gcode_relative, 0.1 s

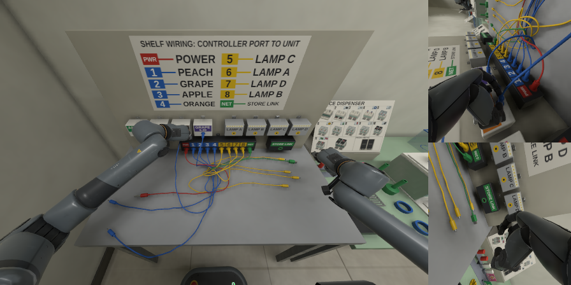R 476 -470 141, 26 -53 -81, 96 21 17, 16, tips 17 24 108, 26 69 109, 6 43 74, -13 40 66. L 655 139 165, 78 14 -61, -11 99 9, 4, tips 15 -31 108, 25 -57 110, 6 -45 63, -14 -43 56. Base. Camera 132 -2 621, 71 -2 -70, -3 -100 0

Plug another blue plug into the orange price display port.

T1 G91 G1 X0.0 Y0.0 Z0.0 A0.0 B0.0 C0.0 S15.5
T2 G91 G1 X-2.9 Y-1.0 Z3.1 A0.0 B0.0 C0.0 S10.5
T2 M100 (thumb) 0.9 2.8 -0.1
T2 M100 (index) 1.0 -5.4 -0.1
T2 M100 (middle) 0.0 0.0 1.9
T2 M100 (ring) 0.0 1.0 1.9
